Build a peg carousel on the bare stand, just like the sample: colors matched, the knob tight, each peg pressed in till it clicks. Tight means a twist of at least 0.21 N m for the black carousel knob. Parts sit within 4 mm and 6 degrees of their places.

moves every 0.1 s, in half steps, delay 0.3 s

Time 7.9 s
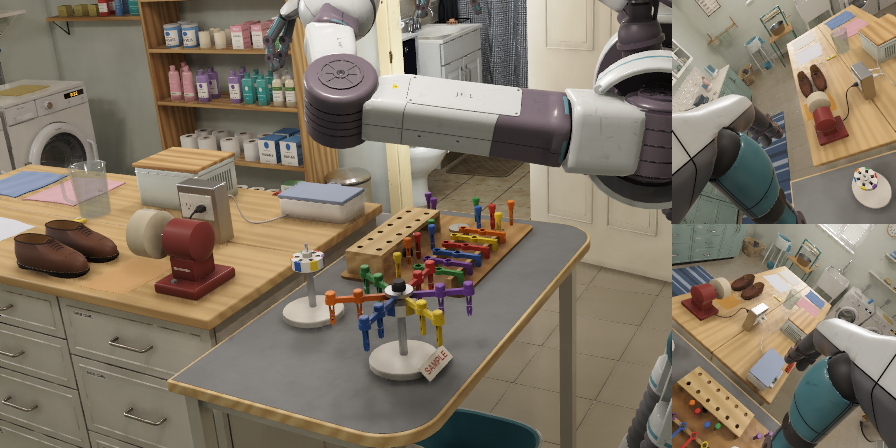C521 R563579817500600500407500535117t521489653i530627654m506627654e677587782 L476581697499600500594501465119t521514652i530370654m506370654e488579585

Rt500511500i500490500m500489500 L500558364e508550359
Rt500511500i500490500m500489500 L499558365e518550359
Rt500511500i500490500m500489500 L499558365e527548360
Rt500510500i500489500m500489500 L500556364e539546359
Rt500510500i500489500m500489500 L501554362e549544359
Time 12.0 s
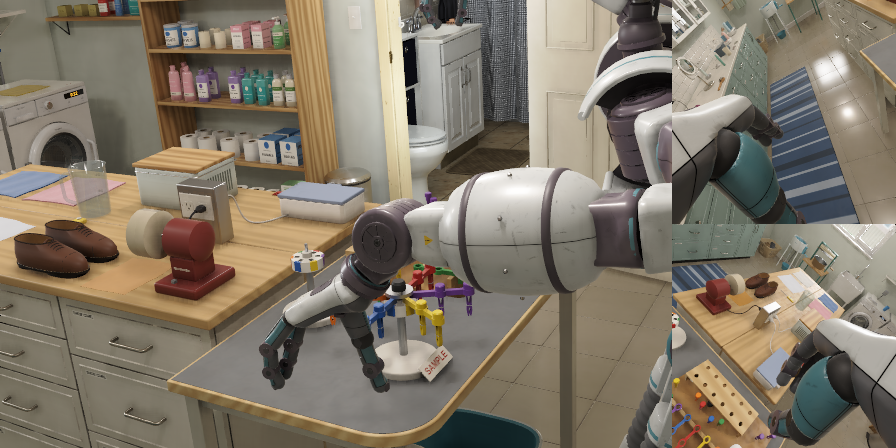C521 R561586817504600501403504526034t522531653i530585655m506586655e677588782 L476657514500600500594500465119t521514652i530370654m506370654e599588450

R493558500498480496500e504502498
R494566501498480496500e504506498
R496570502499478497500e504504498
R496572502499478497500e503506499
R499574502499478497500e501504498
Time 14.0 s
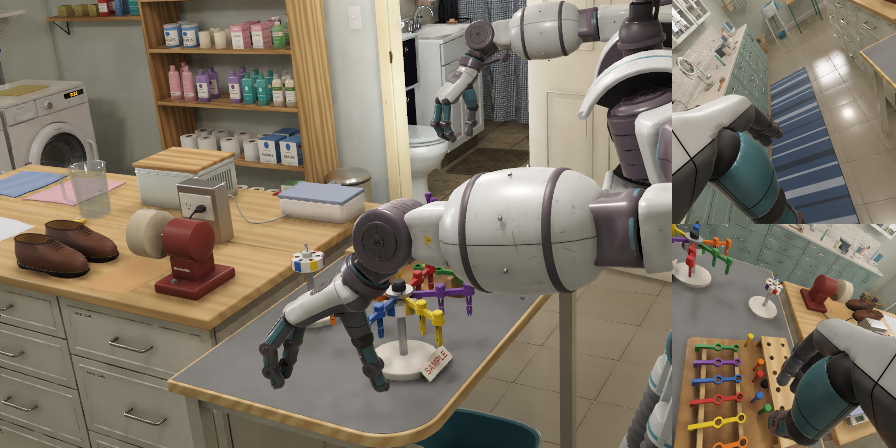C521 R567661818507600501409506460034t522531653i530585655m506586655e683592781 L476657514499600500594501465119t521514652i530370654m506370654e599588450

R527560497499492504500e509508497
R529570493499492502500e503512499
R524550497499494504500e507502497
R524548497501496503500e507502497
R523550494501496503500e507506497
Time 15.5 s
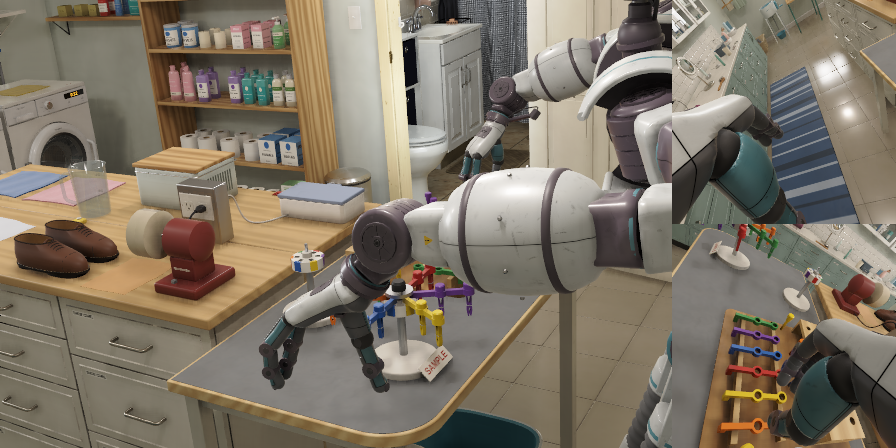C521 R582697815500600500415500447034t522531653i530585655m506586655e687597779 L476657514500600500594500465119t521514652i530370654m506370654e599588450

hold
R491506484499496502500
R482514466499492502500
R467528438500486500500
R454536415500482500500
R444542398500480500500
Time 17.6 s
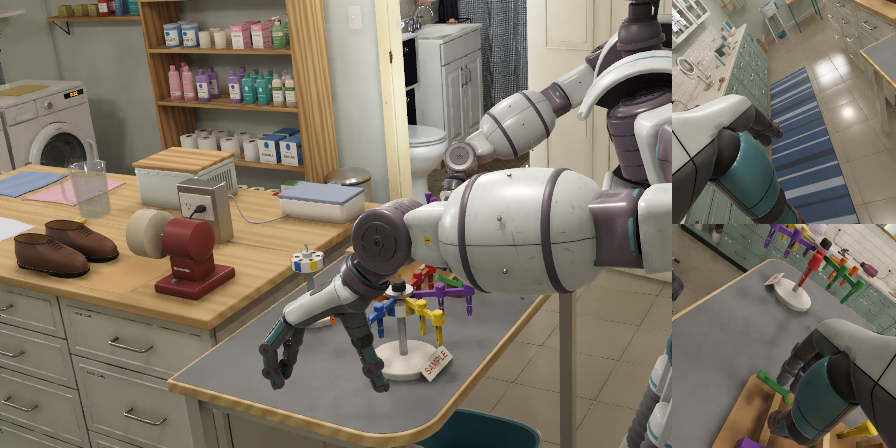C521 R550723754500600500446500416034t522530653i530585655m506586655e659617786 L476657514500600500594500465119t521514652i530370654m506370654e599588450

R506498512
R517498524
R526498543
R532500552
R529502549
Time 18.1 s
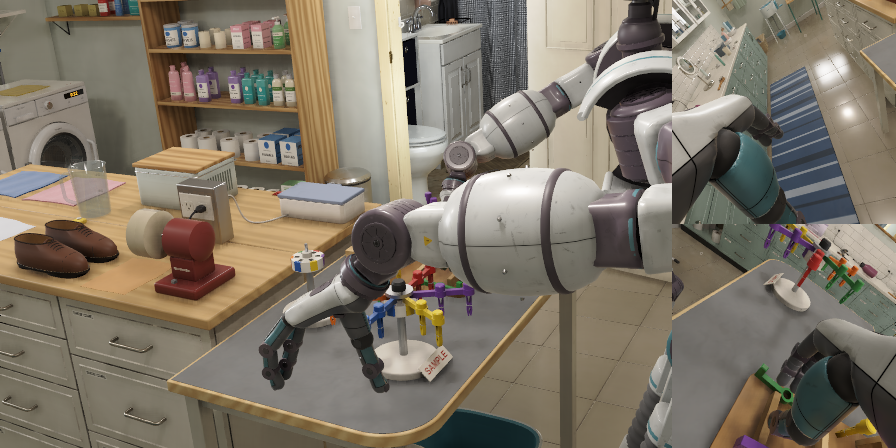C521 R551723755500600500446500416034t522530653i530585655m506586655e659617786 L476658514500600500594500465119t521514652i530370654m506370654e599588450

R520504534
R510504517
R504502505
hold
hold
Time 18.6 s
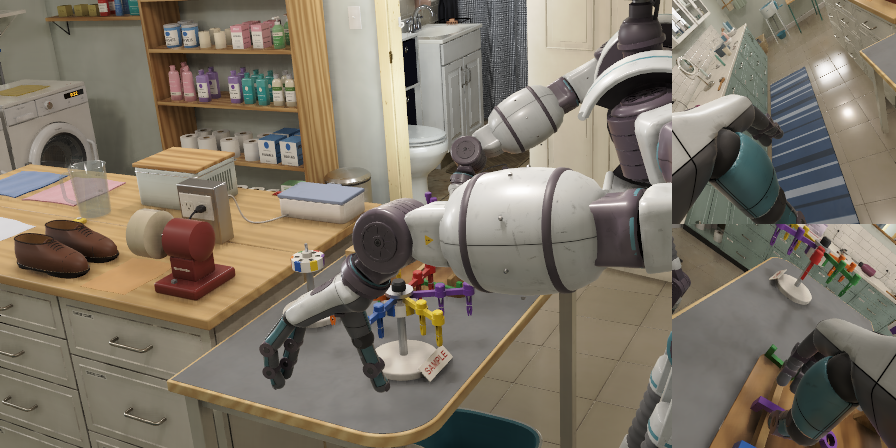C521 R557723766500600500446500416034t522530653i530585655m506586655e664615785 L476657514500600500594500465119t521514652i530370654m506370654e599588450

R500514500
R502528501
R502532501
R499524502500502500500
R498514499
hold
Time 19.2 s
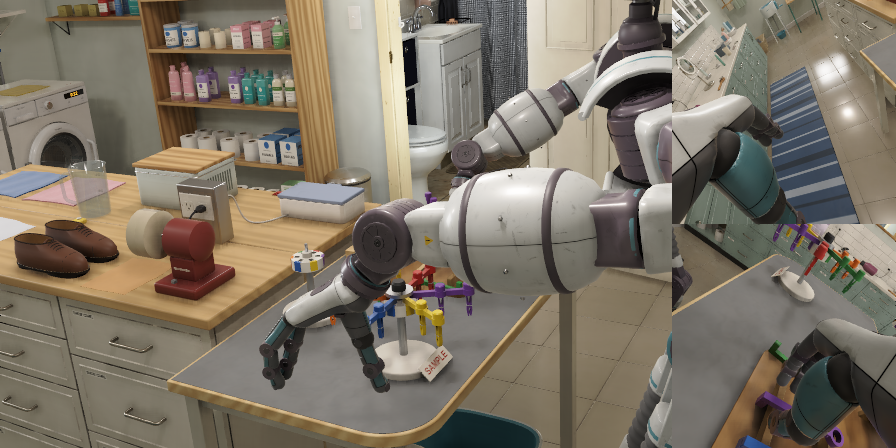C521 R558727766500600500446500416034t522530653i530585655m506586655e664616785 L476657514500600500594500465119t521514652i530370654m506370654e599588450

hold
Rt500501500
hold
hold
R500504500t500502500i500498500m500498500
R500502500t500505500i500495500m500495500
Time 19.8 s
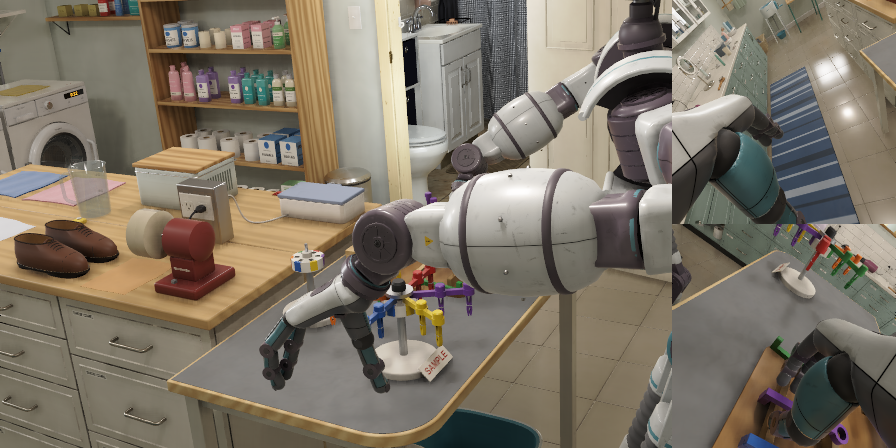C521 R558729766500600501445501416035t521530653i530585655m506586655e663617785 L476658514500600500594500465119t521514652i530370654m506370654e599588450

R500500500i500495500m500495500
Ri500495500m500495500
Rt500504500i500495500m500495500
Rt500504500i500494500m500495500
Rt500504500i500494500m500495500
Rt500504500i500494500m500495500
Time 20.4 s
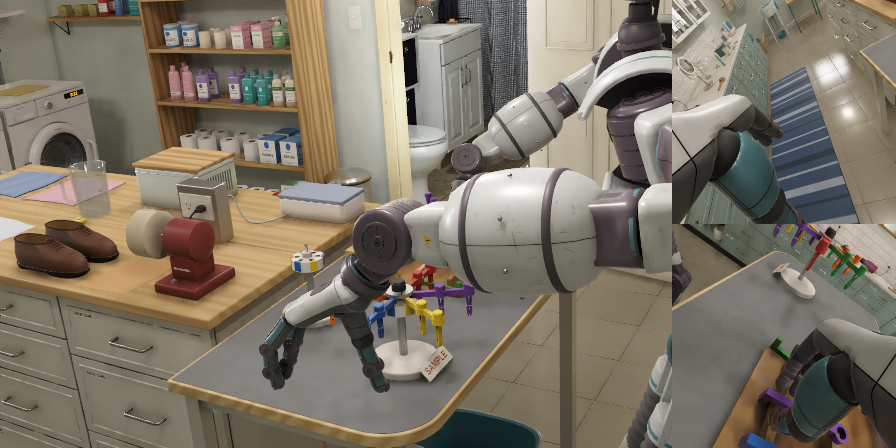C521 R558729766500600500446500416025t521534653i530579655m506580655e663617785 L476657514500600500594500465119t521514652i530370654m506370654e599588450

R500502500t500504500i500494500m500495500
Rt500505500i500494500m500494500
Rt500505500i500494500m500494500
R501500498t500506500i500495500m500494500
R498490499t500506498i500496498m500499499
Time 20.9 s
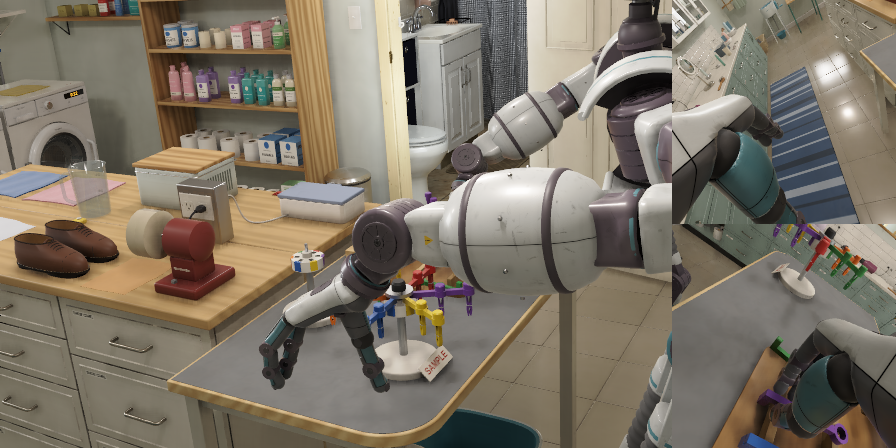C521 R558729766500600500445500416012t522539653i530570655m506572655e663617785 L476657514500600500594500465119t521514652i530370654m506370654e599588450

R498476499t501515495i500491496m500497497
R496450499500502500500t502523491i499485493m500494496
R492434497500508500500t503525491i499484493m501492496
R472430491500524500500i499483493m501491496
R457440482500540500500
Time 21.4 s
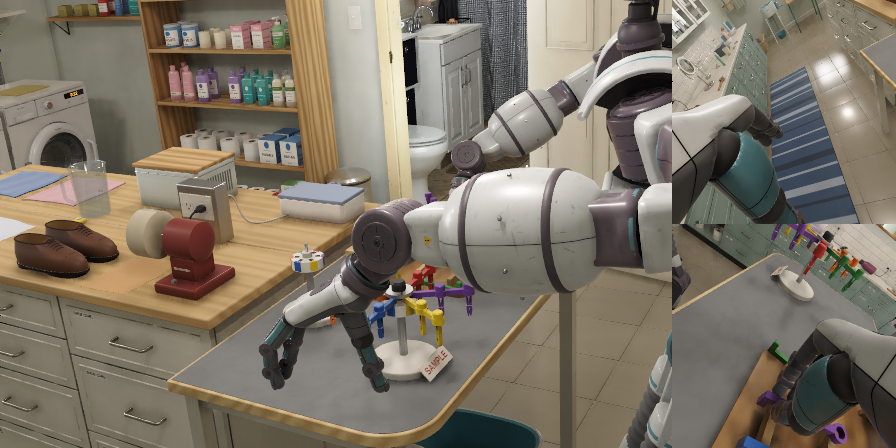C521 R557725766500600500445500416005t521542653i530567655m506569654e664616785 L476657514500600500594500465119t521514652i530370654m506370654e599588450

R443456477500550500500
R438466477500554500500
R437474475500556500500
R438474477499554502500
R441474476501550503500e478500504
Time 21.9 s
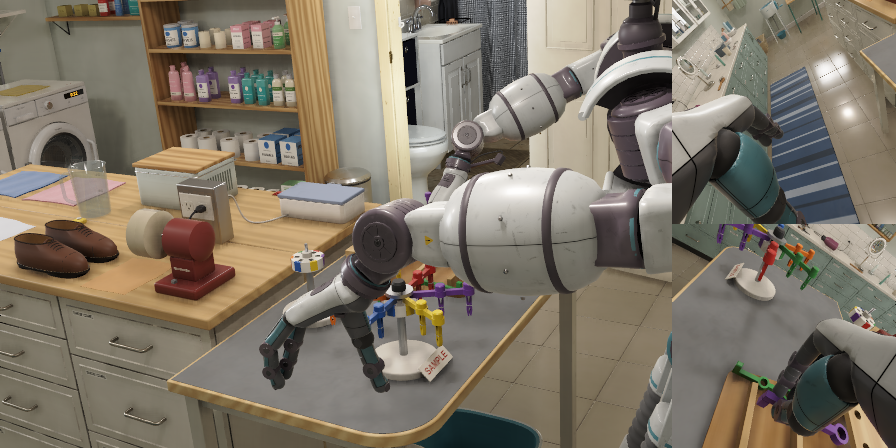C521 R548711762501600500423501436004t521543653i529567655m506568654e668611785 L476657514500600500594500465119t521514652i530370654m506370654e599588450

R443476477501550503500
R443476477502550501500
R444478476502550501500
R441476476502552501500
R433474473502558501500
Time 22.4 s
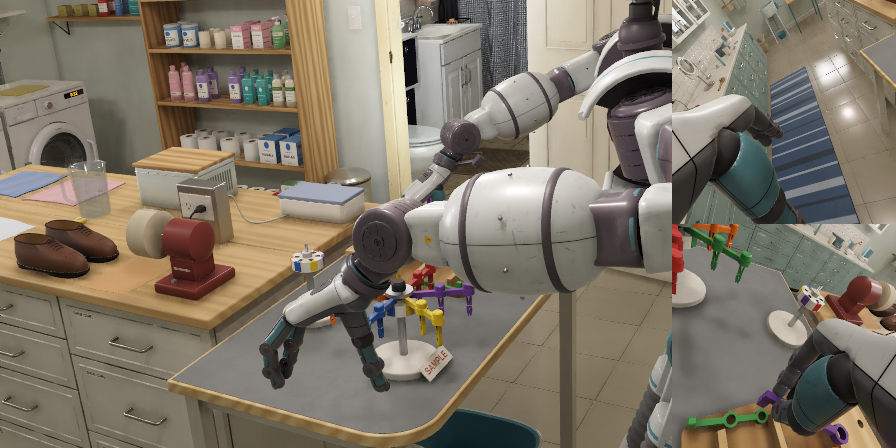C521 R533704756501600499403501476004t521543653i529567655m506568654e663612786 L476657514500600500594500465119t521514652i530370654m506370654e599588450

R423468471502566501500
R415464468503572499500
R412464466503576499500
R409464463503580499500
R409462463503580499500
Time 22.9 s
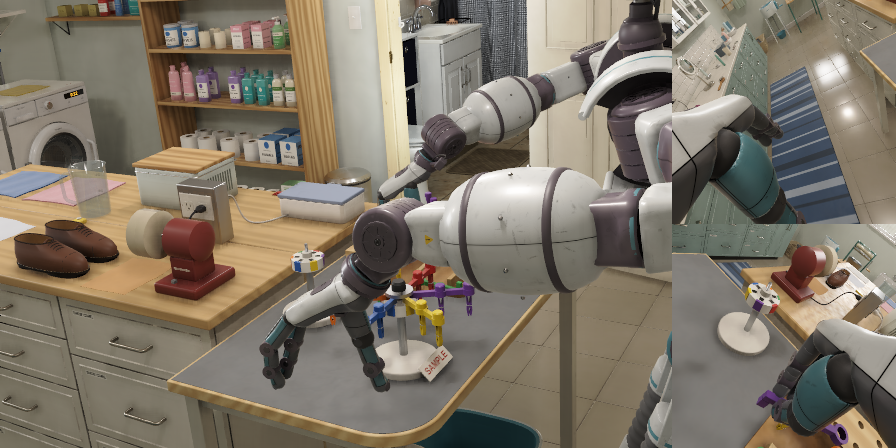C521 R516697750500600498404501527004t521543653i529567655m506568654e649619786 L476657514500600500594500465119t521514652i530370654m506370654e599588450

R409462463504580498500
R410464464504578498500e326534442
R410464462502578497500e327526431
R411464463503578495500e333518418
R420476464503570495500e352502419
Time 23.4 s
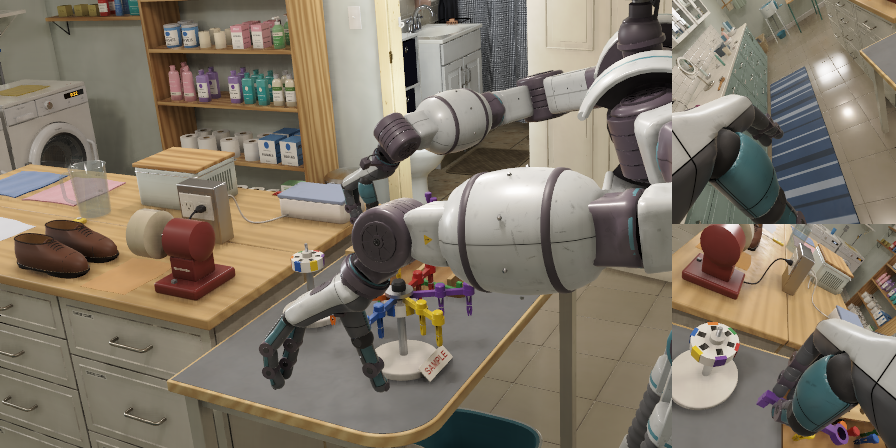C521 R494688741499600498443501582004t521543653i529567655m506568654e613632780 L476657514500600500594500465119t521514652i530370654m506370654e599588450

R434494469503558495500e381478432
R456520479504540498500e422472455
R478540490503522499500e456478476
R494548498e483488493
R500540500e494492498
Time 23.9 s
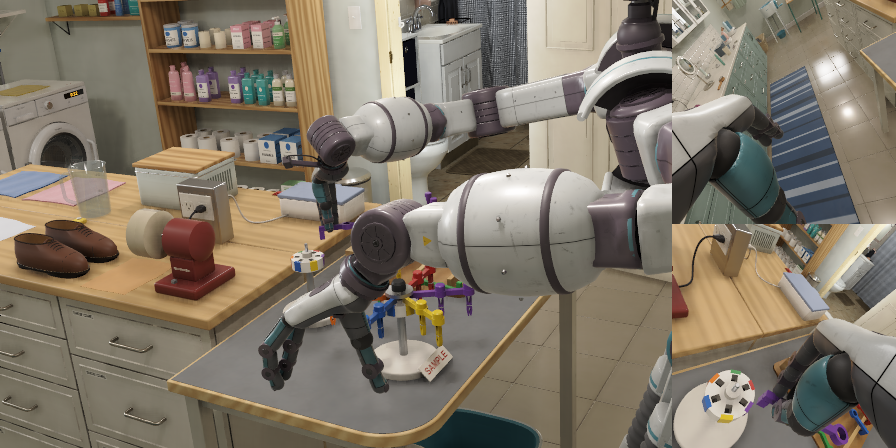C521 R474683733500600498500502600004t521543653i529567655m506568654e576634762 L475658514500600500594500465119t521514652i530370654m506370654e599588450

R497516501e497490501
R500508500
hold
hold
hold
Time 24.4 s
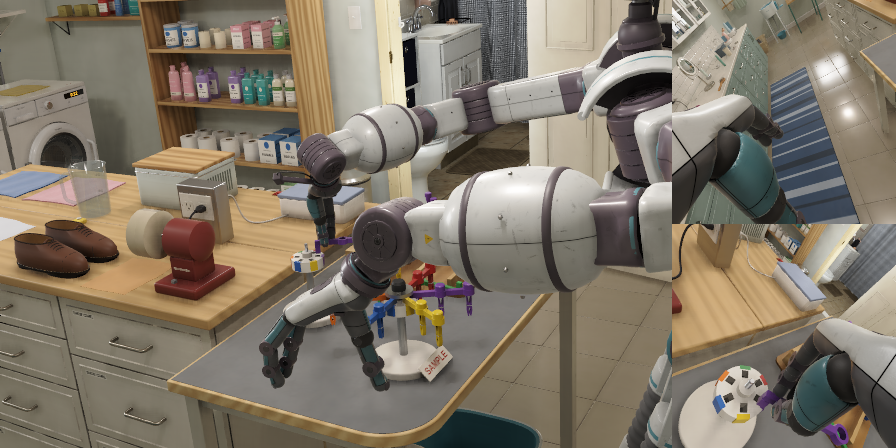C521 R472691733500600500505500600004t521543653i529567655m506568654e571630759 L476657514499600500594500465119t521514652i530370654m506370654e599588450

hold
hold
R499500502501504498500e493492495
R498502503504508498500e487486494
R495504504506512499500e482484490
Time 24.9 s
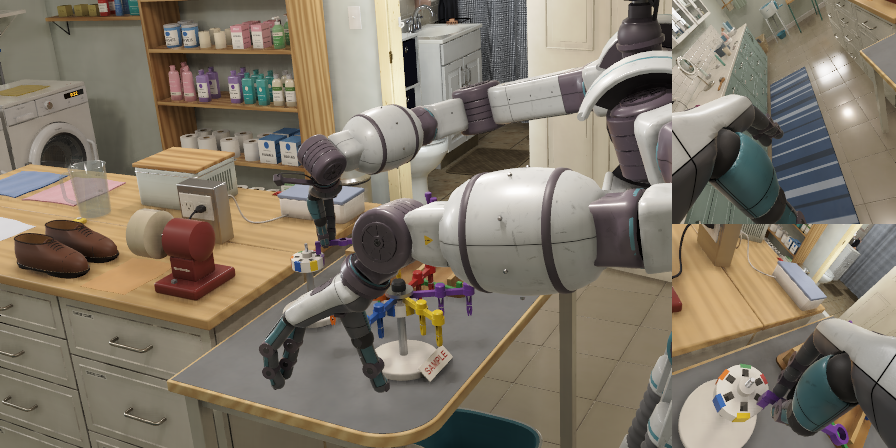C521 R472691732500600500505501600004t521543653i529567655m506568654e571630760 L476657514500600500594500465119t521514652i530370654m506370654e599588450

R498510503506514499500e481486489
R497506505506512499500e482484490
R498508503503508499500e487486494
R500512500e492488497
R500510500e496486499
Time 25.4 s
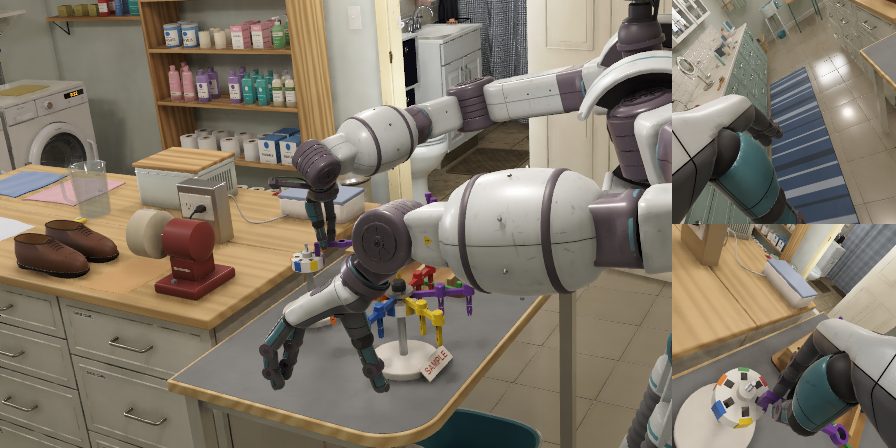C521 R472692734501600503514497599004t521543653i529567655m506568654e568627758 L476657514500600500594500465119t521514652i530370654m506370654e599588450

R500510500e496484499
R500512500e494486498
R500512500e493486500
R500510500e496488499
R500512500e497496498
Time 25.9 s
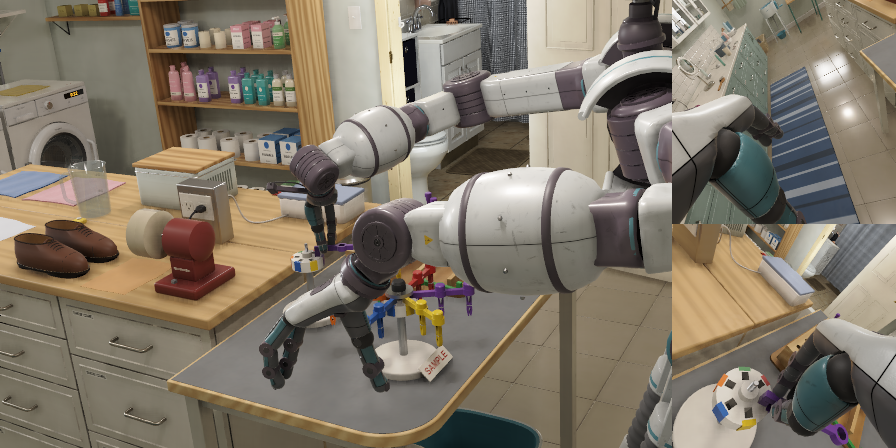C521 R471695734501600504516496599004t521543653i529567655m506568654e566624757 L476657514500600500594500465119t521514652i530370654m506370654e599588450

R500508500
R501508498
R500506500
hold
R500504500
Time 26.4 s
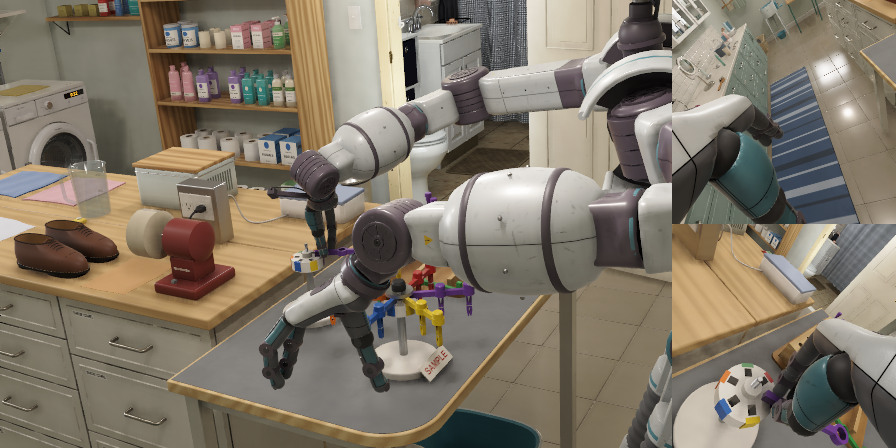C521 R472698734501600504516496599004t521543653i529567655m506568654e565622757 L476657514500600500594500465119t521514652i530370654m506370654e599588450

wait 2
Rt502516495i500489496m500495498
R500506500t500504499i500497499m500499499
Rt500499500i500501500m500501500
hold
Rt500500499i500501500m500501500
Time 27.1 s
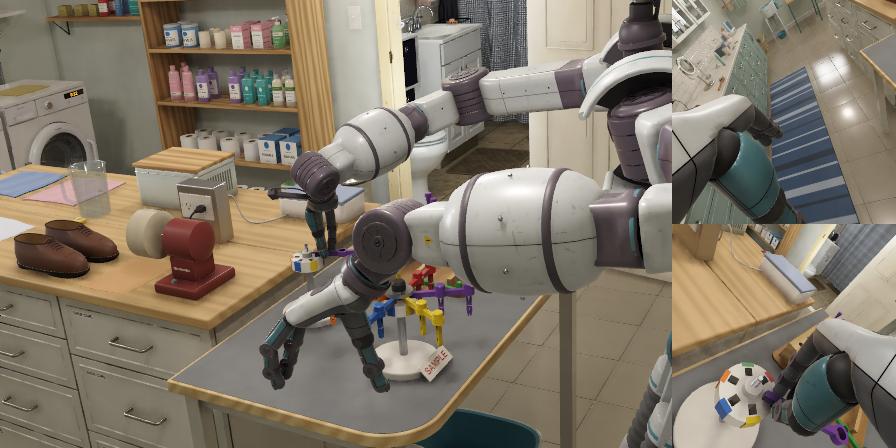C521 R471698734501600504516496599004t521543653i529567655m506568654e565622757 L476657514500600500594500465119t521514652i530370654m506370654e599588450

Rt500499500i500502500m500501500
Rt500497500i500505500m500504500
R500504500t500493500i500512500m500509500
R500492500t500490500i500519500m500511500
R502476501t500490500i500523500m500512500
R507454505t500495500i500513500e500454510
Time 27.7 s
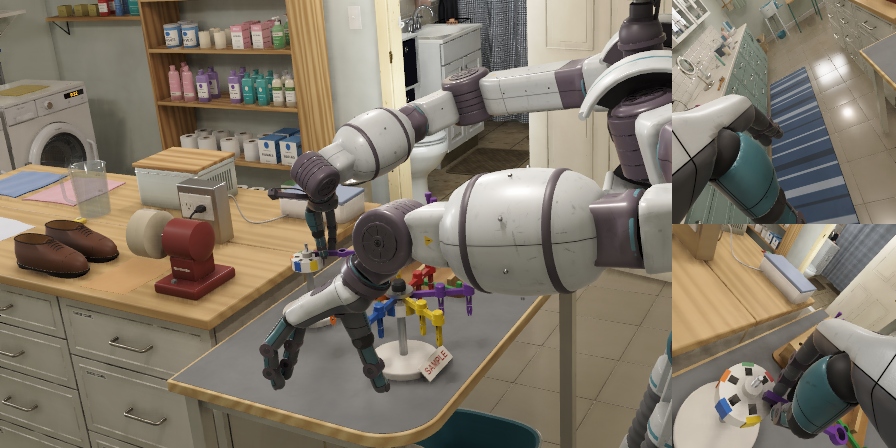C521 R471698734501600504516496599010t521539653i529568654m506571655e565622757 L476657514500600500594500465119t521514652i530370654m506370654e599588450

R518442510500502500500t500499500i500501500m500504500e503422517
R546448522500506500500t500502500i500495501e523418530
R574470534498510499500e545430544
R601492548498512499500e570456556
R614504557498514499500e589482562
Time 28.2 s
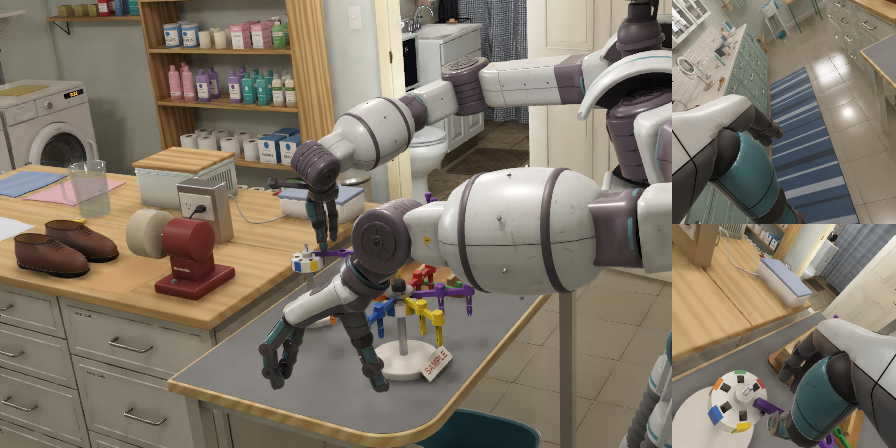C521 R473691735500600504517496599038t521529653i529590654m506585654e565614759 L476657514500600500594500465119t521514652i530370654m506370654e599588450

R621520560498516499500e598504558
R618534558497516498500e599512554
R614546553497514498500e597516546
R613556552498514499500e594520541
R610556552500514500500e595520535
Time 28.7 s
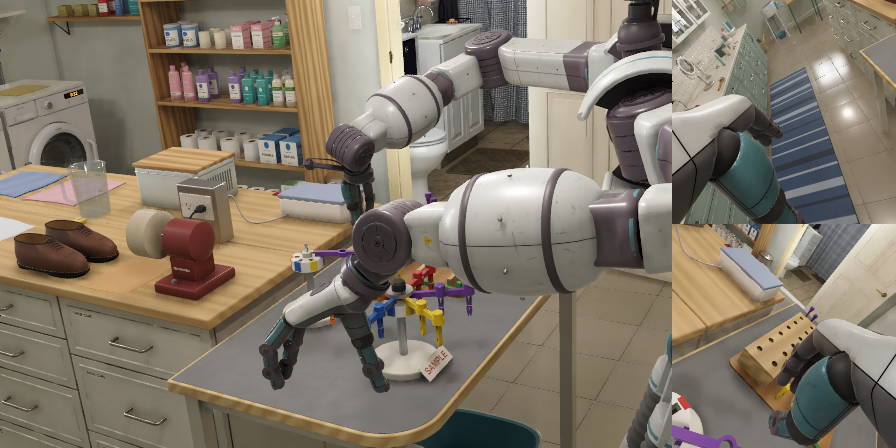C521 R497688746500600503527497596034t521531653i529585655m506585654e584605772 L476657514500600500594500465119t521514652i530370654m506370654e599588450

R612562553498514499500e594520529
R609558554498514499500e595516525
R610558552498514499500e594514522
R611560550498514499500e595514517
R608560551500514500500
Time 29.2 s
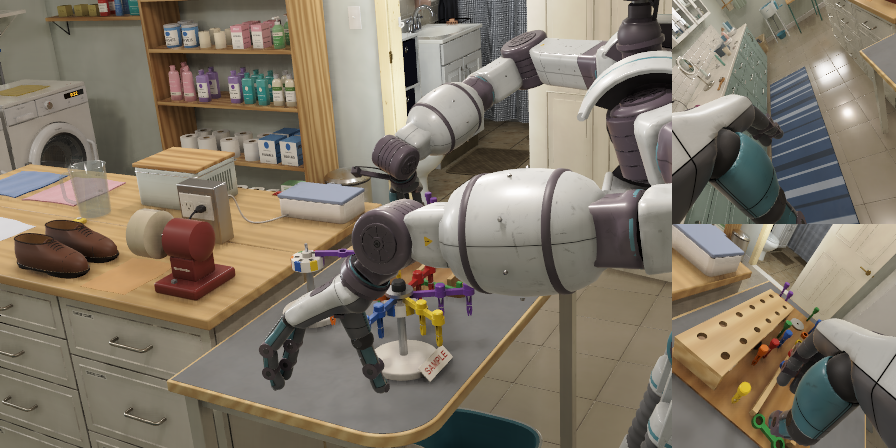C521 R526702759500600502539498592034t521531653i529585655m506585654e608609783 L476657514500600500594501465119t521514652i530370654m506370654e599588450

R602556549500514500500
R597554546498514499500
R575540535498510499500
R549526524500506500500
R525514510
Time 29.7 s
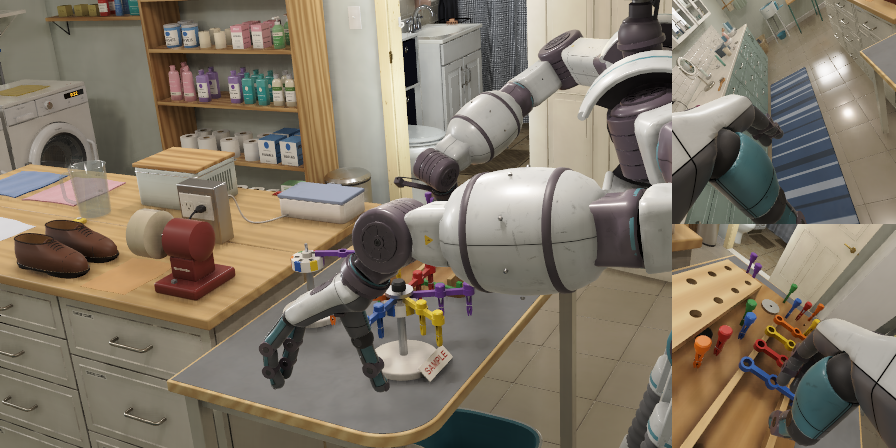C521 R554717772500600501550499587034t521531653i529585655m506585654e632613787 L476657514499600500594501465119t521514652i530370654m506370654e599588450

hold
R498500499500500500500
hold
R499502502t500501500i500497500m500498500
R499514502t500504500i500494500m500495500
